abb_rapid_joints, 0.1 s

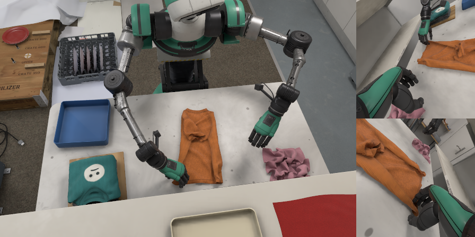R joints 92 24 -70 50 98 -64 -63, 713 -110 21, 14 -3 -99, 22 98 0, 34, tips 15 22 124, 21 72 125, 4 71 125, -12 72 121, -28 74 109. L joints 102 62 -78 96 96 -62 -12, 609 229 128, 0 0 -100, -72 69 0, 40, tips 15 -19 124, 21 -74 125, 4 -74 126, -12 -75 122, -28 -77 109. Torso joints 123. Base. Camera 1097 -156 1093, -53 7 -85, 10 99 2
T_ROB_R: MoveAbsJ [91.7,23.8,-69.8,49.6,98.4,-64.3,-63.0], vmax, fine, tool0;
T_ROB_R: g_MoveTo 34.1;
T_ROB_R: Set_thumb [14.8,22.2,124.2];
T_ROB_R: Set_index [20.9,71.5,125.3];
T_ROB_R: Set_middle [3.9,71.1,125.0];
T_ROB_R: Set_ring [-12.4,71.9,121.4];
T_ROB_R: Set_little [-27.7,74.1,109.4];
T_ROB_L: MoveAbsJ [102.3,62.2,-77.8,95.8,95.6,-61.8,-11.7], vmax, fine, tool0;
T_ROB_L: g_MoveTo 40.1;
T_ROB_L: Set_thumb [14.7,-19.4,124.0];
T_ROB_L: Set_index [20.8,-74.5,125.4];
T_ROB_L: Set_middle [3.7,-74.5,125.5];
T_ROB_L: Set_ring [-12.5,-74.9,121.5];
T_ROB_L: Set_little [-27.6,-76.8,109.4];
Set_torso [123.1];
Set_base [0.0,0.0,0.0];

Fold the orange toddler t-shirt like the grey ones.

T_ROB_R: MoveAbsJ [91.3,23.3,-69.7,48.6,98.4,-64.1,-63.8], vmax, fine, tool0;
T_ROB_R: g_MoveTo 33.9;
T_ROB_R: Set_thumb [15.1,22.7,124.3];
T_ROB_R: Set_index [20.9,71.6,125.3];
T_ROB_R: Set_middle [3.8,71.0,125.0];
T_ROB_R: Set_little [-27.6,73.9,109.4];
T_ROB_L: g_MoveTo 40.4;
T_ROB_L: Set_thumb [14.8,-19.1,124.0];
T_ROB_L: Set_ring [-12.4,-74.9,121.5];
T_ROB_L: Set_little [-27.5,-76.4,109.4];
Set_base [0.1,0.0,0.0];
